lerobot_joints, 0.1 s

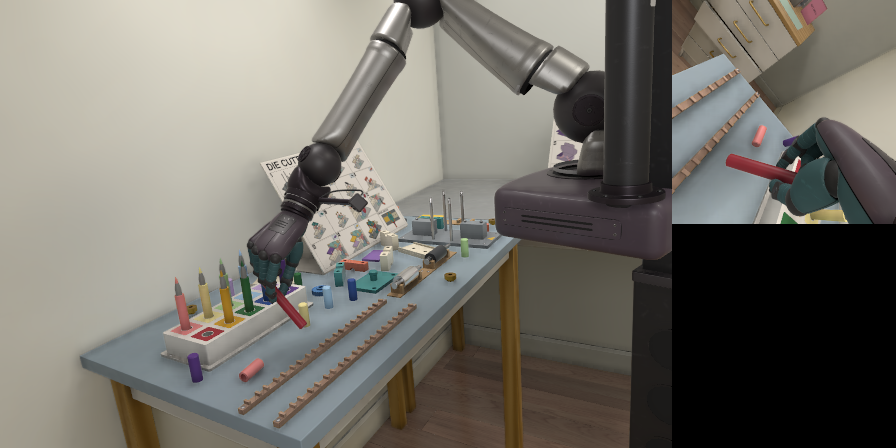R joints -23 52 31 98 47 13 -122, 372 457 103, 22 13 -97, -35 93 4, 4, tips 15 33 124, 16 60 125, 7 45 63, -10 42 56, -22 41 51. Torso joints 735. Base. Camera -356 853 420, 78 -58 -25, -61 -78 -11
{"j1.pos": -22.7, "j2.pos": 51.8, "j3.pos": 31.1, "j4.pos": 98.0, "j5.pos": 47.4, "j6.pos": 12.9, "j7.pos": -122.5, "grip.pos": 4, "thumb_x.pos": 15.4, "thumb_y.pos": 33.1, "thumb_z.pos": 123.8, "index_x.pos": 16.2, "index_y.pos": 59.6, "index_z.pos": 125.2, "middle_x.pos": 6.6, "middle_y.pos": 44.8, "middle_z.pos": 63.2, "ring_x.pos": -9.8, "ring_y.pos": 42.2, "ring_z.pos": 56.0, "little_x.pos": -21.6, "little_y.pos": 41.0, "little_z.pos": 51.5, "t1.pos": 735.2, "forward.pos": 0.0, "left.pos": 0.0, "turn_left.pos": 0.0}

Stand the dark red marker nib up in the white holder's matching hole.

{"j1.pos": -18.0, "j2.pos": 56.3, "j3.pos": 42.9, "j4.pos": 99.0, "j5.pos": 44.4, "j6.pos": -3.2, "j7.pos": -131.0, "grip.pos": 0, "thumb_x.pos": 16.3, "thumb_y.pos": 43.5, "thumb_z.pos": 120.6, "index_x.pos": 17.6, "index_y.pos": 49.5, "index_z.pos": 121.9, "middle_x.pos": 6.6, "middle_y.pos": 44.2, "middle_z.pos": 63.8, "ring_x.pos": -9.9, "ring_y.pos": 42.0, "ring_z.pos": 56.2, "little_x.pos": -21.3, "little_y.pos": 41.0, "little_z.pos": 51.6, "t1.pos": 735.1, "forward.pos": 0.0, "left.pos": 0.0, "turn_left.pos": 0.0}
